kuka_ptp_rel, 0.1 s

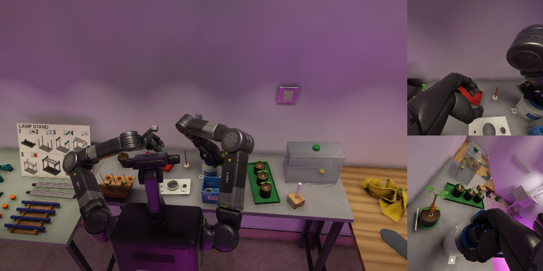R joints 139 9 -125 81 -57 110 -18, 486 -130 134, 0 -1 -100, -32 -95 0, 63, tips 15 8 124, 21 86 126, 4 86 126, -12 87 122, -28 89 109. L joints 107 40 -56 126 74 -102 109, 446 89 224, 17 -47 -87, -94 -35 0, 31, tips 15 -24 124, 23 -70 126, 6 -70 125, -10 -40 66, -21 -39 60. Torso joints 184. Base. Camera -469 -251 1089, 76 12 -64, 11 -99 -5

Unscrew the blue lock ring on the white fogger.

R: PTP_REL {A1 -0.90, A2 -0.32, A3 -1.74, A4 -3.86, A5 5.71, A6 0.93, A7 7.99}
R: GRIP(63.7)
L: PTP_REL {A1 -0.04, A2 0.01, A3 -0.02, A4 0.05, A5 -0.02, A6 0.01, A7 0.03}
L: GRIP(31.4)
